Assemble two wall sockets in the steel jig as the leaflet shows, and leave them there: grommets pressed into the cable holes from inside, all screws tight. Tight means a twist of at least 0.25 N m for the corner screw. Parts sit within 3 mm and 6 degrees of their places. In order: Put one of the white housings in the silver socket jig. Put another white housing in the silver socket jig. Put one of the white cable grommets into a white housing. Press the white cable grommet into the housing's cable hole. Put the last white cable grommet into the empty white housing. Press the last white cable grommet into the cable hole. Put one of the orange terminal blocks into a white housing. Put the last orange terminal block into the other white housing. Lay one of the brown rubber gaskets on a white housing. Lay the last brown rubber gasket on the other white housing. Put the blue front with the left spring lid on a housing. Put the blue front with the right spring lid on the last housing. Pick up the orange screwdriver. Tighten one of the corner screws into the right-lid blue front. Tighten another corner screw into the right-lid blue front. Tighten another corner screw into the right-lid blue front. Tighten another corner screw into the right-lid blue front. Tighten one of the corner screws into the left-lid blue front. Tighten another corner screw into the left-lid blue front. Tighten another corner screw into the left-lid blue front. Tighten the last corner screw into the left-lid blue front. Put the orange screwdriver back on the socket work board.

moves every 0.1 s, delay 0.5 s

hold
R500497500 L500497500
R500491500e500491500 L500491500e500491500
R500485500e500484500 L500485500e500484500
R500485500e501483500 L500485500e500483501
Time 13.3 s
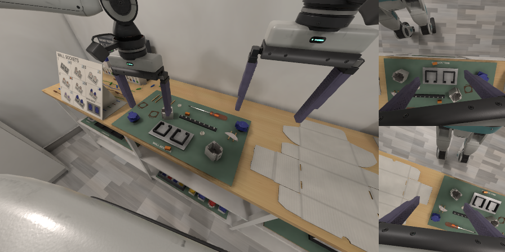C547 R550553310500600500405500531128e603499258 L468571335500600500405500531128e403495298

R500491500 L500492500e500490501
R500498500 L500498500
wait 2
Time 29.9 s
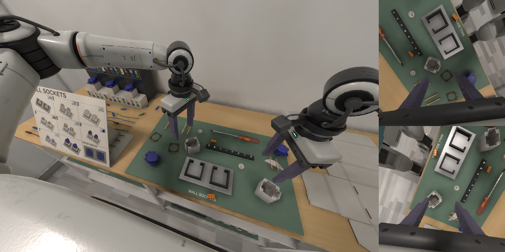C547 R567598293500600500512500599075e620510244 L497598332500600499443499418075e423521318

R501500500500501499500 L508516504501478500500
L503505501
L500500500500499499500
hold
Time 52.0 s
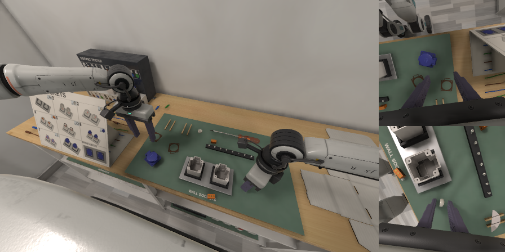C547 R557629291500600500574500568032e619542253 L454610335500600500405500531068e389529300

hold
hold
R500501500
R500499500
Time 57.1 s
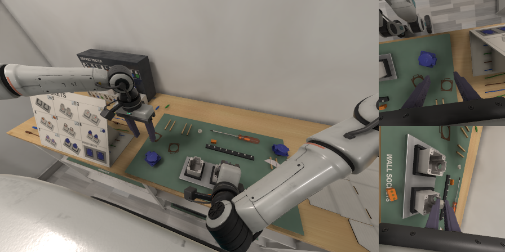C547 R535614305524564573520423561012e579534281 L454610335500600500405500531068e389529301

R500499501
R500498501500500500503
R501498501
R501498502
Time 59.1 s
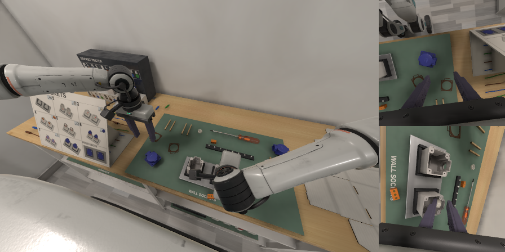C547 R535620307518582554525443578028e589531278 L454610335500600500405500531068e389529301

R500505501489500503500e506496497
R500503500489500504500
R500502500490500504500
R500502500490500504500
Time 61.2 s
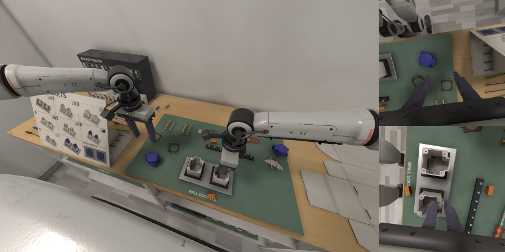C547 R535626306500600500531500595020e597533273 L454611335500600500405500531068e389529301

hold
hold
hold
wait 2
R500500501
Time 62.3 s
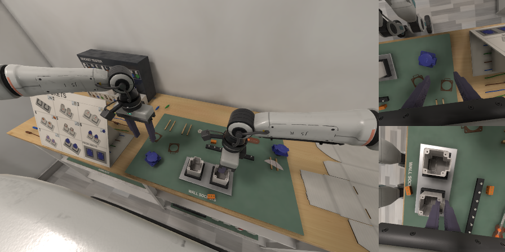C547 R535626306500600500531500595012e598533273 L454611335500600500405500531068e389529301

hold
hold
R502501507
hold
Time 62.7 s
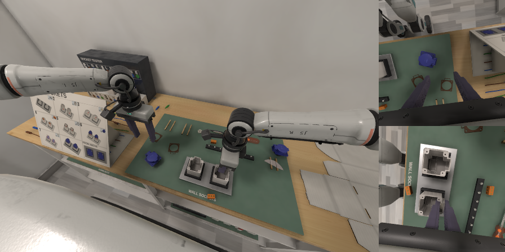C547 R535626306500600499531501595012e598533273 L454611335500600500405500531068e389529301

R502501506
R502501504
R501501502
R500501500
R500501499
hold
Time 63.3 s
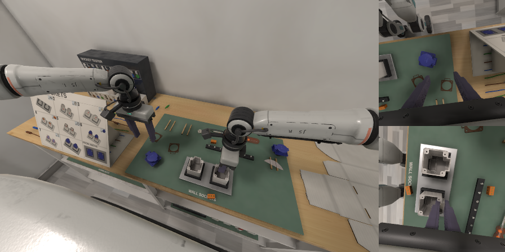C547 R535626306500600498531502595012e597534274 L454611335500600500405500531068e389529301

hold
R500500500500500500512
hold
hold
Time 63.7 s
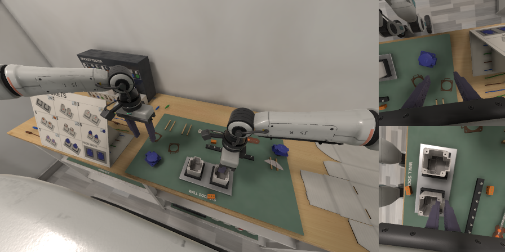C547 R535626306500600499531500595012e598533273 L454611335500600500405500531068e389529301

hold
hold
hold
R500494500
R500482500
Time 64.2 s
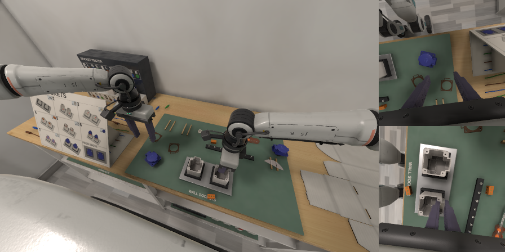C547 R535626306500600500531500595017e598533273 L454611335500600500405500531068e389529301

R500473500
R500471499
R500479499
R500490500
hold
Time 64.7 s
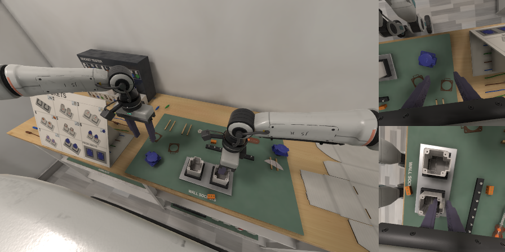C547 R535625306500600500531500595024e598533273 L454611335500600500405500531068e389529301

hold
R493501518502500507513
R486502537504500514500
R484502549506500519500
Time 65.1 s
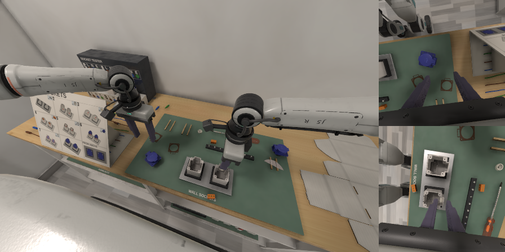C547 R535614306500600500531500595024e599527271 L454611335500600500405500531068e389529301

R482502554507500521500
R481501556507500521500e497525502
R481500556508500521500
R481500557508500522500
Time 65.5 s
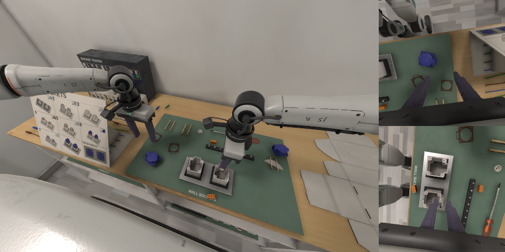C547 R534613308496600501531500595024e600528271 L454611335500600500405500531068e389529301

R482501556508500522500
R484507552508500520500
R486514545507501517500
R490524527504501511500
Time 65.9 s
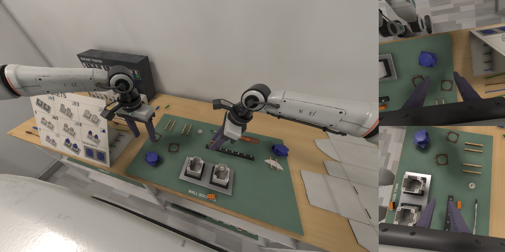C547 R526614331467594509531501595037e600538271 L454611335500600500405500531068e389529301

R496531510
R499522502
R499508501
hold
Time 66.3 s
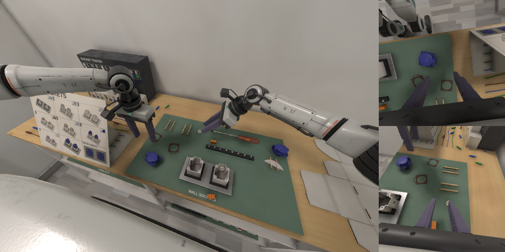C547 R519615354440578518530501595037e591553275 L454611335500600500405500531068e389529301

hold
R500506499
R500512499
R500514500
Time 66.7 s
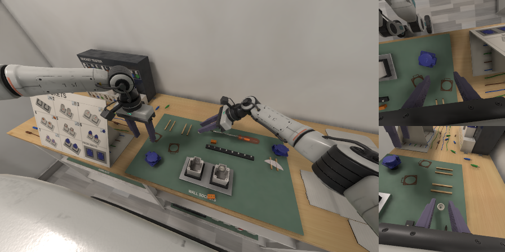C547 R516625361433571521531501595037e581562276 L454611335500600500405500531068e389529301

R500511500
R500507499
R500502500
hold
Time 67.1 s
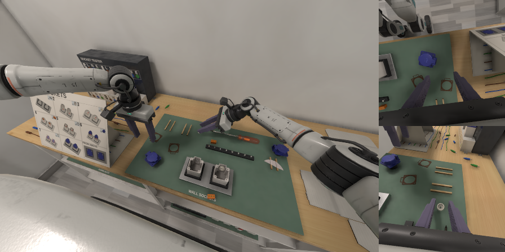C547 R516627361433571522531500595037e581562276 L454611335500600500405500531068e389529301

hold
R500500500501500500496
hold
hold
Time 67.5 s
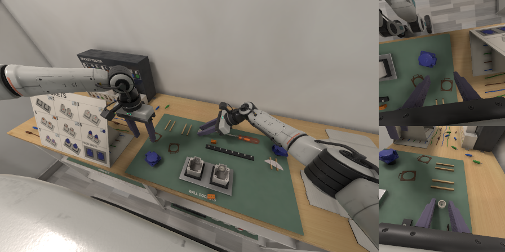C547 R516631361433571521531500595037e579565276 L454611335500600500405500531068e389529301

hold
hold
R500500500500500500496
hold
R500500500500500500496
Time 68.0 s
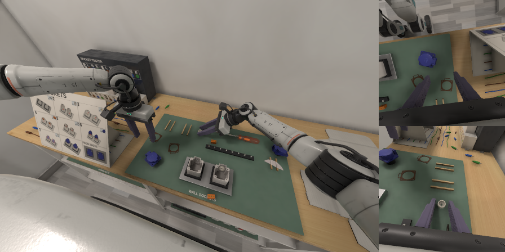C547 R516631361433571522531499595037e579565276 L454611335500600500405500531068e389529301

hold
R500500500500500500496
hold
R500500500500500500496
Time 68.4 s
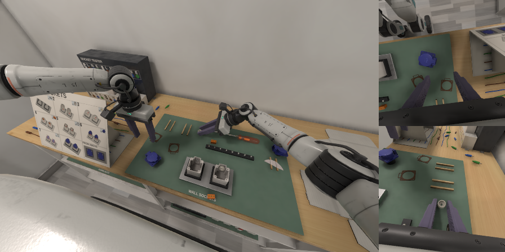C547 R516631361433571522531499595029e579565276 L454611335500600500405500531068e389529301

hold
R500500500500500500496
hold
hold
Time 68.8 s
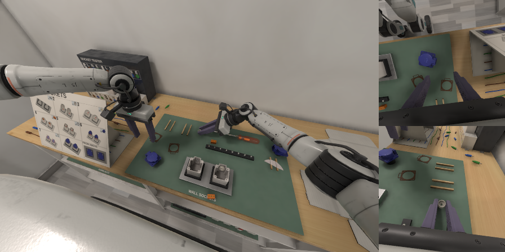C547 R516631361433571522531499595022e579565276 L454611335500600500405500531068e389529301

R508491496508495493500
R517483491516490484505
R525483486523486478500
R528488484526482474500
R529492482525479471500
R529495482522479468500
R530498482520479466500
R531500482518479465500
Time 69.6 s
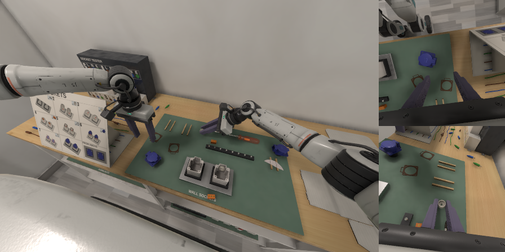C547 R520628359440575527523484596022e588561273 L454611335500600500405500531068e389529300

R531502483516479464500
R531504483514479462500
R531507483510480461500e494485506
R530509484507482461500
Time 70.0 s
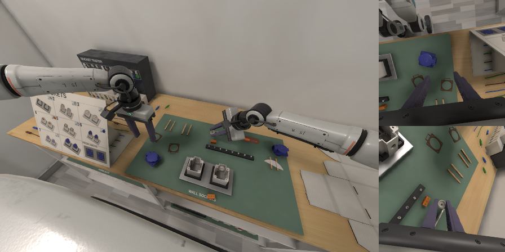C547 R533624352465583543481448583022e604548268 L454611335500600500405500531068e389529301

R527509486505485465500
R521510488504488472500
R512511493502493484500
R504510498
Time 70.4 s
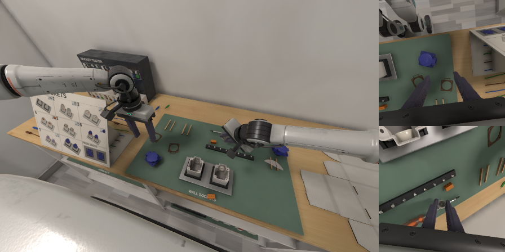C547 R546625344495581558429456556022e607540266 L454611335500600500405500531068e389529301

R500506500
R499503500500500500500
hold
hold
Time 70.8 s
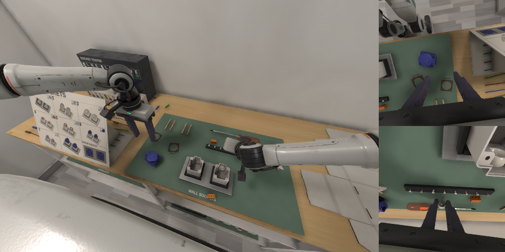C547 R558628338520572567406496533022e602536270 L454610335500600500405500531068e389529300

R500501500499500501511
hold
hold
R500501500500500500500
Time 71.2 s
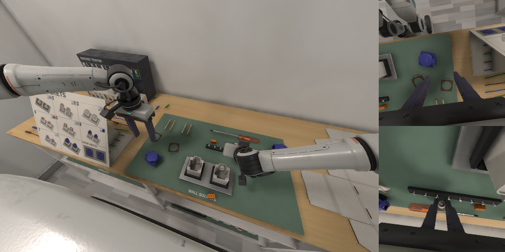C547 R559630337522570567405500531022e600538271 L454610335500600500405500531068e389529301

R500500500
hold
R500490500500501501500
R500473500499503502500
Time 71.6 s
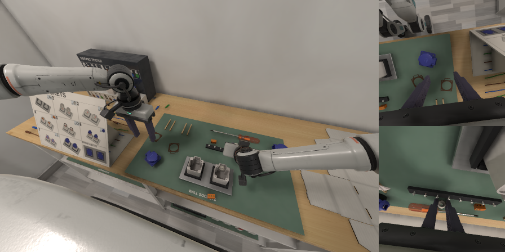C547 R559630337522571567405500531022e601538271 L454610335500600500405500531068e389529301

R502469501496513507500
R503479501493528514500
R503492501490538519500
R502500500489540521500
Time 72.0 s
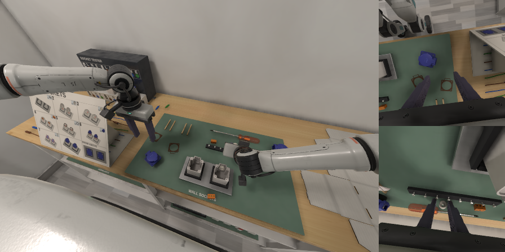C547 R559631337522571567405500531033e601538271 L454610335500600500405500531068e389529300

R502502500489541521500
R500503499489541521500
R499503500489540522500
R498503501489540522500
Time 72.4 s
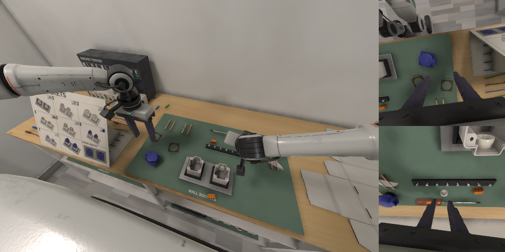C547 R560620338527577558414492551033e601532271 L454610335500600500405500531068e389529301

R497505501490537519500
R497510501492531516500
R498511501495521511500
R500506501498509505500
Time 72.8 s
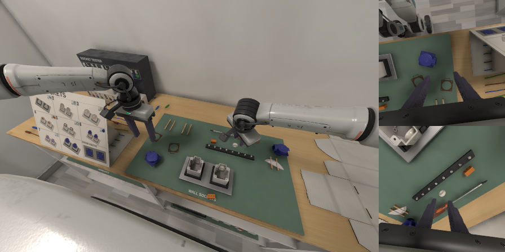C547 R560620337526593526465484592033e598536273 L454610335500600500405500531068e389529300

hold
hold
hold
R499508501
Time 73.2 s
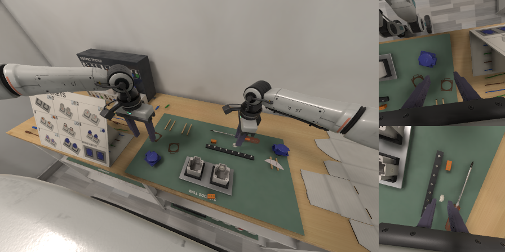C547 R559623338504600502523497597033e596543274 L454610335500600500405500531068e389529300

R498516501
R498519500
R500517500
R500511500
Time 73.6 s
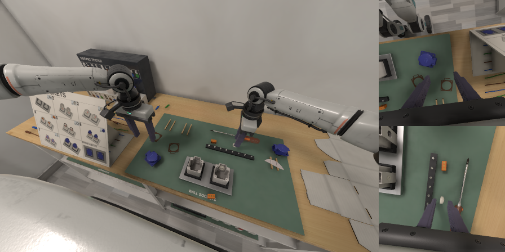C547 R559625338500600500531500595033e596544274 L454610335500600500405500531068e389529300

hold
hold
R500500500500500500497
hold
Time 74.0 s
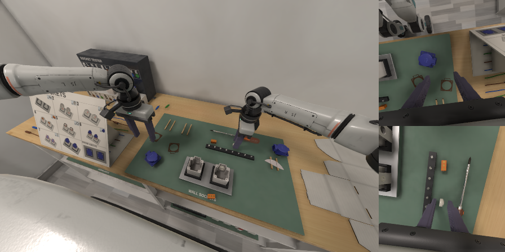C547 R558630338500600500531500595033e594547274 L454610335500600500405500531068e389529300

hold
hold
R500500500500500500497
hold
R500500500500500500497
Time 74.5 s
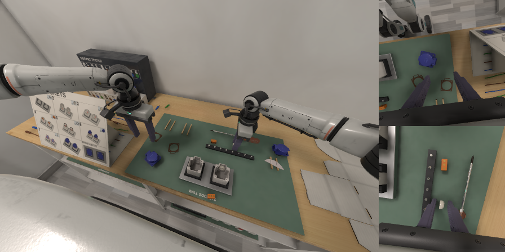C547 R558633338500600500531500595033e594548274 L454610335500600500405500531068e389529300

hold
R500499500500500500497
hold
R500500500500500500497
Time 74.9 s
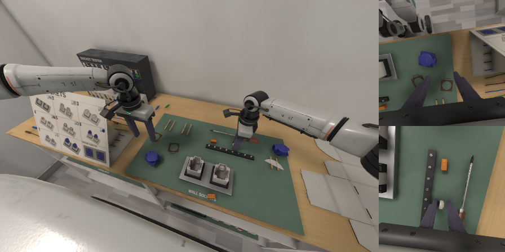C547 R558633338500600500531500595027e594548274 L454610335500600500405500531068e389529300

hold
R500500500500500500497
R500500500
R500500500500500500497
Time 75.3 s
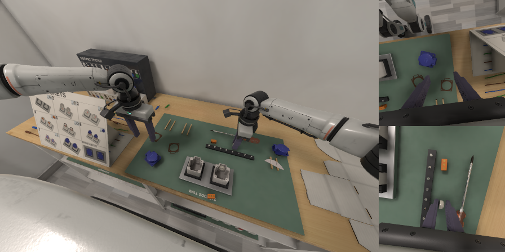C547 R558633338500600500530500595021e594548274 L454610335500600500405500531068e389529300

hold
R500500500500500500497
hold
hold
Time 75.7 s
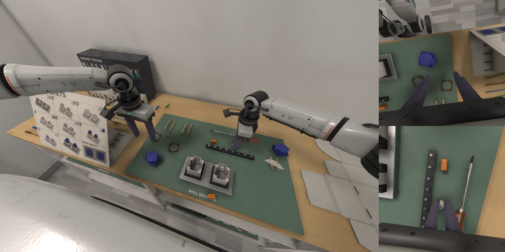C547 R558633338500600500531500595015e594548274 L454610335500600500405500531068e389529300

R500500500500500500507
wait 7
R492486495505500498500
R482473490510500497500
R469473484515500495500
R459481479519500493500
R452484475522500492500
R449483473524500493500
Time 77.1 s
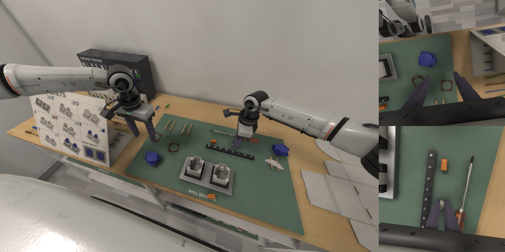C547 R558633338500600500531500595012e594548274 L454610335500600500405500531068e389529300

R449482473524500493500
R450481473524500493500
R452481475524501493500
R455484476522501493500e424496517
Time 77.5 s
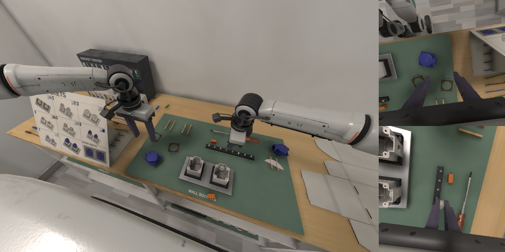C547 R546622332508597522529476593012e599541272 L454610335500600500405500531068e389529301

R469496483515500495500e439495509
R486509492507500498500e468504502
R497512498e491507500
R500506500
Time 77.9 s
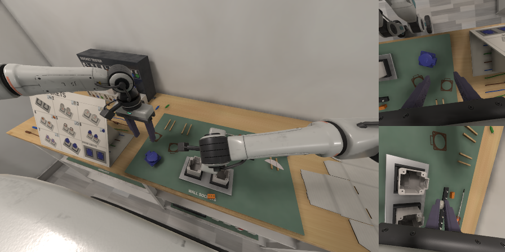C547 R524614320518581556524441577012e584539280 L454610335500600500405500531068e389529301

hold
R499500500500500500500
hold
hold
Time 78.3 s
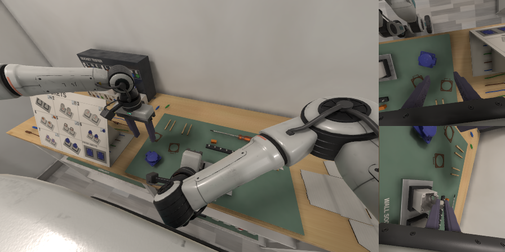C547 R510613313524564573519423561012e560539284 L454611335500600500405500531068e389529301

R500504500
R500509500500501500500
R499510500
R500509500500500500510
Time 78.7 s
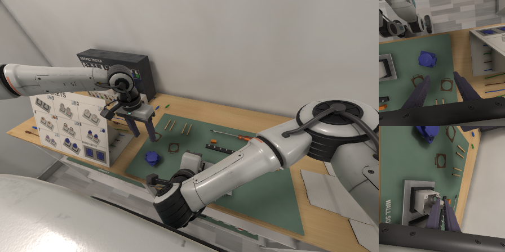C547 R510614313524564573520423561012e559540284 L454610335500600500405500531068e389529301

R500506500500500500505
R501502501500500500509
R500499501
R501498501500500500503
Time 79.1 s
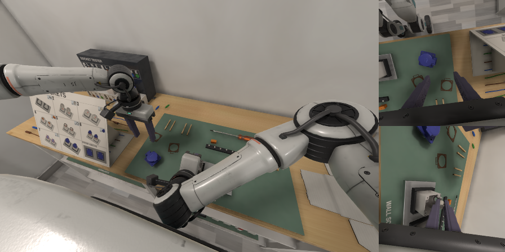C547 R510616313524564573520423561012e559541284 L454610335500600500405500531068e389529300

R501498502
R501498502
R500498502
R500498501500500500504
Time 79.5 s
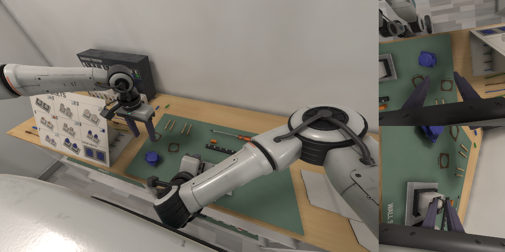C547 R510618313524564573520423561022e558543284 L454610335500600500405500531068e389529300

R500498501
hold
R500501501496500501500
R501503501492500503500
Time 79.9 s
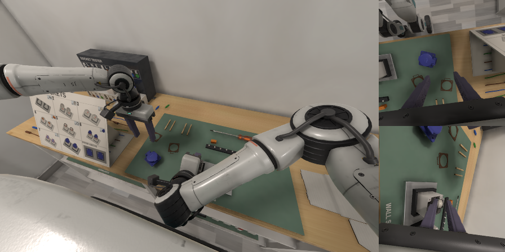C547 R510618314524564573520423561025e559542284 L454610335500600500405500531068e389529300

R501504501490500504500
R500505501489500504500
R500505501489500504500
R500505501489500503500
